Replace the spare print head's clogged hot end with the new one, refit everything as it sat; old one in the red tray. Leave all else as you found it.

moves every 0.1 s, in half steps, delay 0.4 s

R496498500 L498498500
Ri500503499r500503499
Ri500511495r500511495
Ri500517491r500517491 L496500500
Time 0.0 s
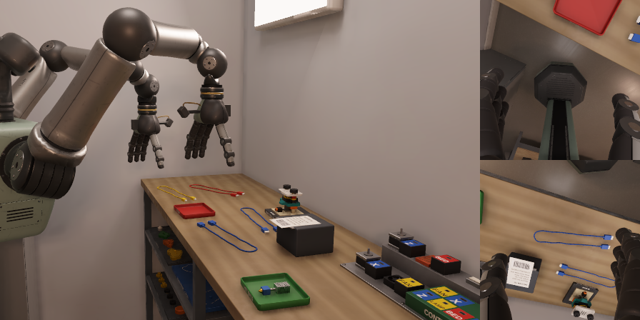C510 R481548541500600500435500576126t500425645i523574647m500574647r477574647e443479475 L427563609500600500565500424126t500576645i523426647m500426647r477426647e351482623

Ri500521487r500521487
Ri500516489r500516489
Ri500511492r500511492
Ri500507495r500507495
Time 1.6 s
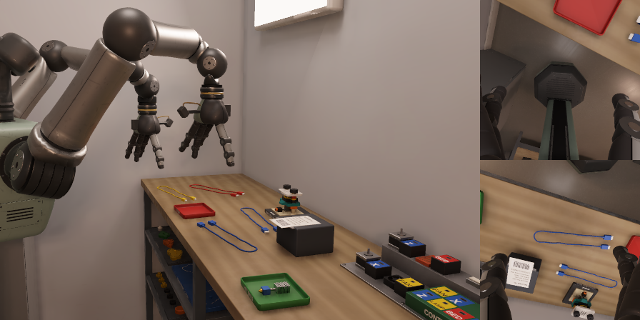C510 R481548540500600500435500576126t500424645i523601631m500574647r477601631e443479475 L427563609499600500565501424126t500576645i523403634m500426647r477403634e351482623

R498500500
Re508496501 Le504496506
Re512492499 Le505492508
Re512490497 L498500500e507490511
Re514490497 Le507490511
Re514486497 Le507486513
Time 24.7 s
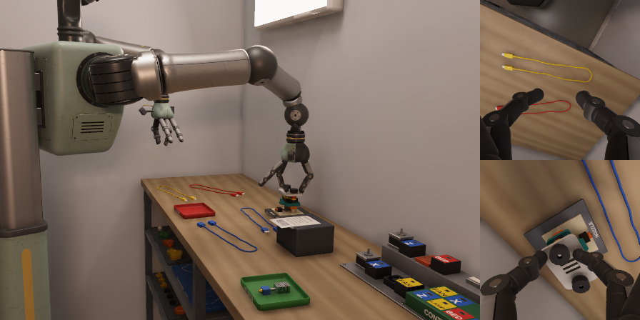C510 R544583606500600500408500540030t500475645i523603629m500523647r477602630e508489545 L425557689501600500437501578039t500529645i523398629m500472646r477397629e353466688

R498498498500610500500t500503500m500497500e497502508
R498500498502612500500t500506500m500495500e497502510
R498500496502600500500m500495500
R498498496500556500500t500502499m500497499e497504508
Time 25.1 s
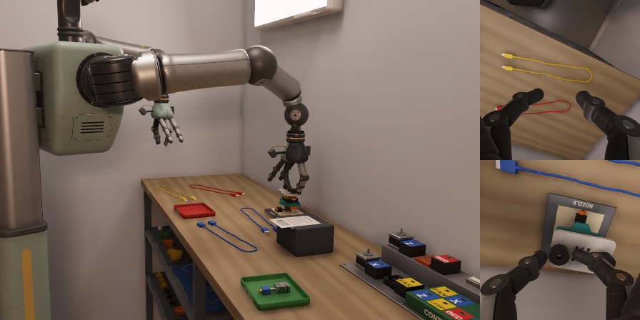C510 R544583606500600499468501595030t500475645i523603629m500523647r477602630e508489545 L425557689501600500437501578039t500529645i523398629m500472646r477397629e353466688

R498498498500518500500t500505498i500497503m500493498r500498502
R498498500500502500500t500508496i500494505m500488495r500494505
Rt500510496i500494505m500486494
Rt500512496i500494505m500486494r500494505
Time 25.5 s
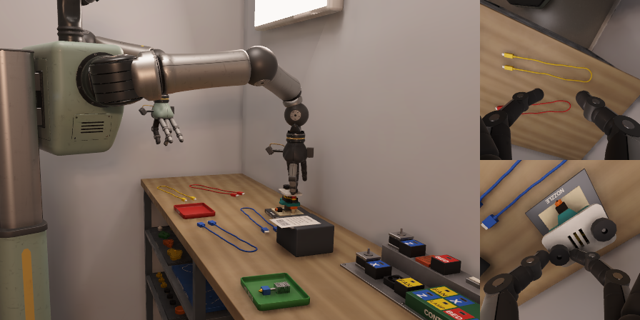C510 R544583606500600500533500594023t500479645i523603629m500519647r477602630e508490545 L425557689500600500437501578039t500529645i523398629m500472646r477397629e353466688

Ri500494505m500486495r500494505
Ri500494505r500493505
R498494498i500494504r500494504
R498494500t500511497
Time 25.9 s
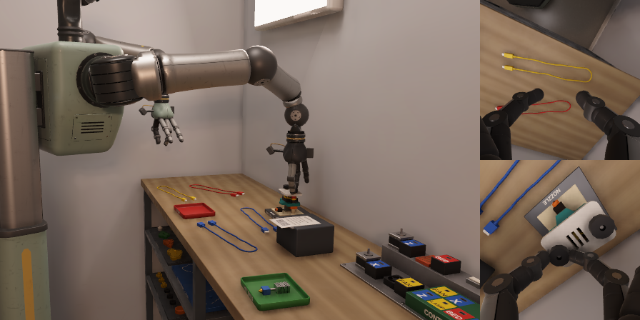C510 R544584606500600500534500594019t500480644i523597634m500517645r477596634e508489545 L425557689501600500437501578039t500529645i523398629m500472646r477397629e353466688

Ri500497502r500495503
Ri500496503r500495503
hold
R496496498500498500500t500511496i500499501r500497502
R496496498500466500500i500502499r500497501
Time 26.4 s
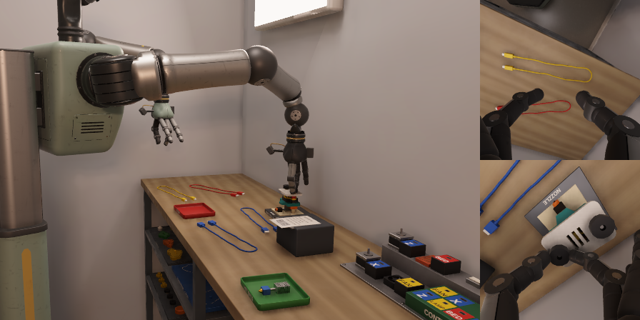C510 R544583606500600500534500594019t500480645i523589640m500517646r477589640e508489545 L426557689500600500437501578039t500529645i523398629m500472646r477397629e353466688

R498496498500422500500
R498496500500396500500
R496496498500388500500r500497501e491476513
R498496498502390500500r500496502
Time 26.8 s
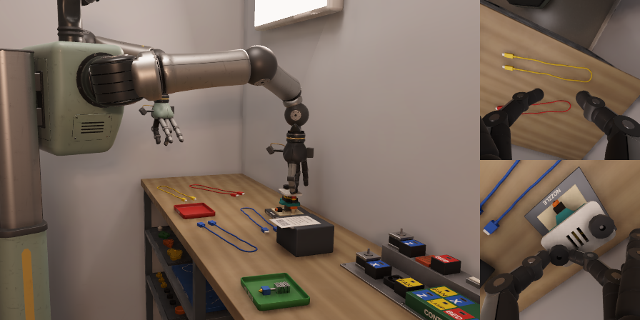C510 R544583606500600499531500595019t500480645i523587641m500517646r477584643e508489545 L426557689500600500437501578039t500529645i523398629m500472646r477397629e353466688

R498496498500388500500e493488512
R498496498500388500500e497504508
R498496498500388500500e497504508
R498496498500390500500e497504508
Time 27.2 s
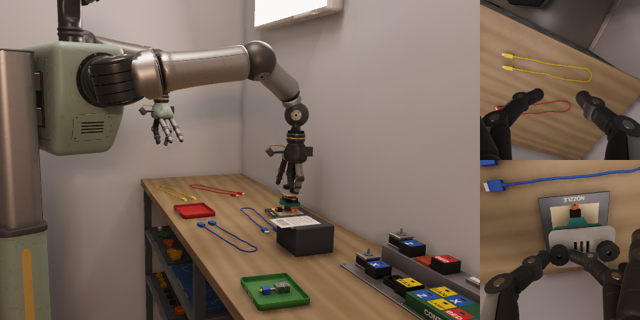C510 R544583606500600500457500590019t500480645i523589640m500517646r477581644e507484546 L425557689501600500437501578039t500529645i523398629m500472646r477397629e353466688

R498496500500388500500e497504508
R498496500500386500500e498504506
R498496500502388500500
R498496498502388500500e498500506
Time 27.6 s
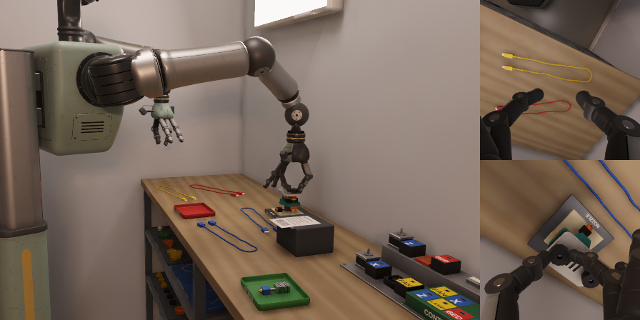C510 R544583606500600500404500529019t500480645i523589640m500517646r477578645e507484546 L425557689500600500437501578039t500529645i523398629m500472646r477397629e353466688

R498496498500386498500e500508506
R498496500500388498500e500510506
R498496500500386500500e497504508
R498496500500388500500e497502508
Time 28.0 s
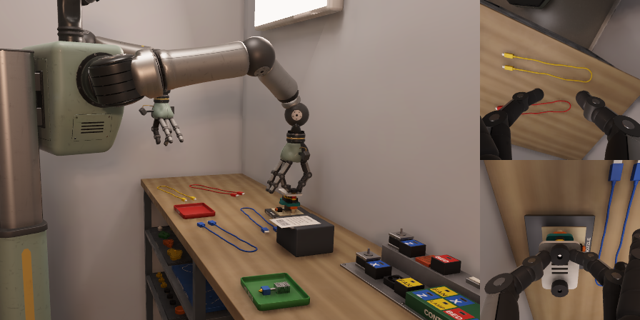C510 R544583606500600500414500449019t500480645i523589640m500518646r477578645e507483546 L425557689500600500437501578039t500529645i523398629m500472646r477397629e353466688

R498496500500386500500e498504506
R498496498502388500500e500506506
R498496500502388500500t500508497m500486495
R498496500500386500500t500504499m500493498
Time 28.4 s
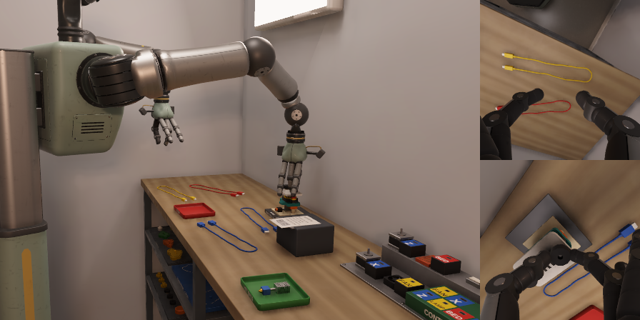C510 R544583606500600499481499402019t500481645i523589640m500518646r477578645e507484546 L426557689501600500437501578039t500529645i523398629m500472646r477397629e353466688

R498496500500388498500t500499500m500500501
R498496500500422500500m500501500
R498498498500466500500t500499500
Rt500499500m500500499
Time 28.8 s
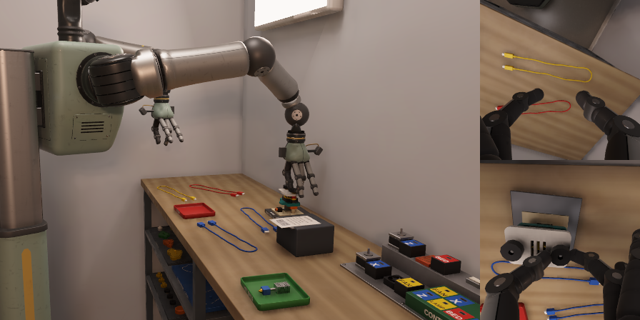C510 R544583606500600500560500420019t500481645i523589640m500518646r477578645e506482547 L426557689501600500437501578039t500529645i523398629m500472646r477397629e353466688

Rt500498500m500501499
R498498496t500496500m500503500
Rt500497500m500503500
Ri500503498m500501500r500506497
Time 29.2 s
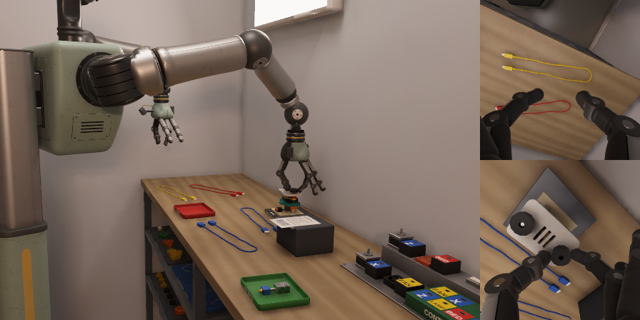C510 R544583607500600499589500455023t500480645i523589640m500521647r477578645e505479548 L425557689501600500437501578039t500529645i523398629m500472646r477397629e353466688

R498500496t500498500i500507495r500514492
Rr500516491
Ri500505496r500515490
Ri500505496r500511491
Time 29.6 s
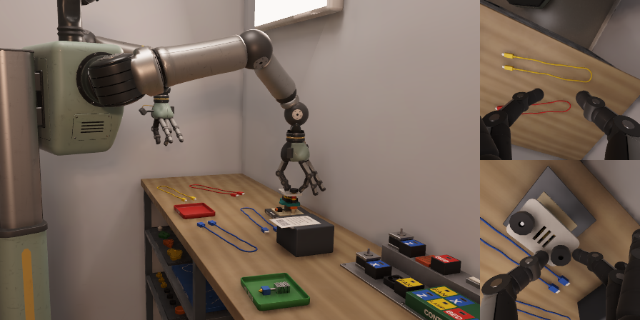C510 R544583606500600500589500455029t500476645i523589640m500523647r477579645e505479548 L425557689501600500437501578039t500529645i523398629m500472646r477397629e353466688

Rr500505496
R498498496500512500500
R498498496502554500500i500504496r500504497
R498498498502594500500i500504496r500504496
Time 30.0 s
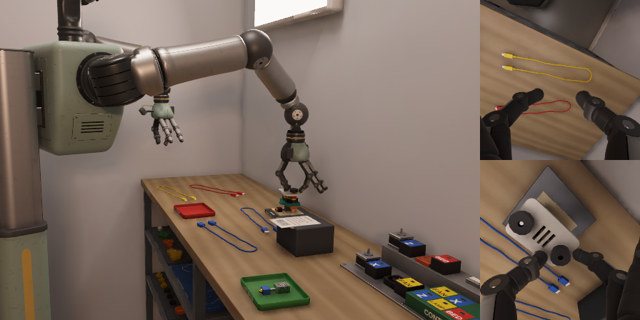C510 R544583606500600499589500455030t500475645i523595635m500523647r477596635e505479548 L425557689501600500437501578039t500529645i523398629m500472646r477397629e353466688

R498498498500610500500
R498498498500610500500i500502498r500504496
R498498498500612500500r500502498
R498500498500612500500
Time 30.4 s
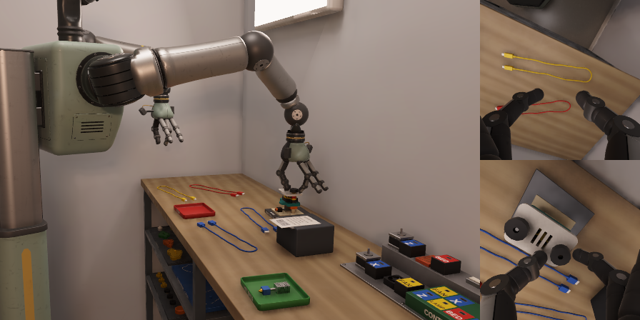C510 R544583606500600500566500425030t500475645i523598633m500523647r477599632e507482546 L425557689501600500437501578039t500529645i523398629m500472646r477397629e353466688

R498500498500614500500i500502498
R498498496500614500500e499516508
R498498496500610502500i500503497r500503498e497504508
R498496500500612500500i500505496e495498512
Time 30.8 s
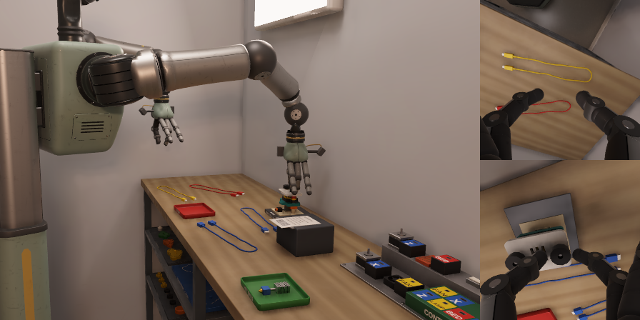C510 R544583606500600500490500400030t500475645i523597634m500523647r477598633e508487545 L425557689501600500437501578039t500529645i523398629m500472646r477397629e353466688

R498498498500612500500i500505496r500504496e497502510
R498498498500612500500i500505496r500503497e497502508
R498500496500612500500i500504496
R498500498500612500500i500503497e497506510
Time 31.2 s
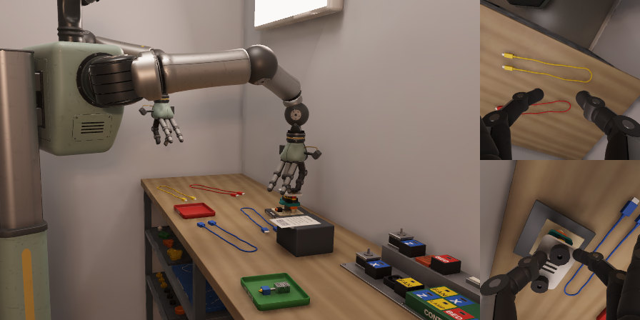C510 R544583606500600500419500441030t500475645i523595635m500523647r477599632e508489545 L425557689501600500437501578039t500529645i523398629m500472646r477397629e353466688

R500498498500610500500i500503497r500501499e497502508
R498496498500612500500e497502508
R498498496500612500500e498500506
R498498498500614500500e498500506
